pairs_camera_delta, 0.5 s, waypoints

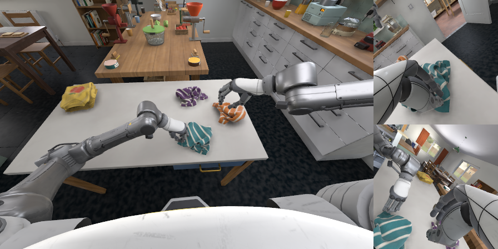R 168 -88 528, -31 45 84, -85 -53 -3, 26, tips 15 30 134, 25 72 136, 6 72 135, -11 73 131. L -35 79 650, 7 60 80, -100 8 3, 0, tips 18 -45 135, 25 -60 136, 6 -60 135, -11 -54 131. Base. Camera 1412, 0 -60 -80

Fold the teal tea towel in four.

R: position x=+0 y=+0 z=+0 grip=-1 thumb thumb_x=+0 thumb_y=+0 thumb_z=+0 index index_x=+0 index_y=-1 index_z=+0 middle middle_x=+0 middle_y=-1 middle_z=+0 ring ring_x=+0 ring_y=+1 ring_z=+0 | L: position x=+4 y=-4 z=-6 rotation rx=-0.1 ry=+0.2 rz=+1.2 grip=+9 thumb thumb_x=-2 thumb_y=+9 thumb_z=+0 index index_x=+1 index_y=-8 index_z=+1 middle middle_x=+0 middle_y=-9 middle_z=+0 ring ring_x=+0 ring_y=-12 ring_z=+1 | base forward=+0 left=+0 turn_left=+0.0
